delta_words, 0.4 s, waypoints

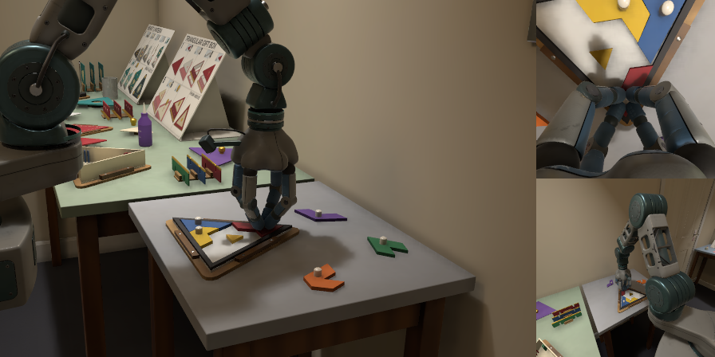R 0 367 930, -1 100 0, 49 1 87, 7, tips 0 -13 157, 13 0 158, 0 13 158, -13 0 158. Base. Camera 402, 1 30 95, 100 -3 0

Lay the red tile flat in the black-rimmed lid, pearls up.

R right 0 open 3t500498500i502500500m500502500r498500500 B500500500
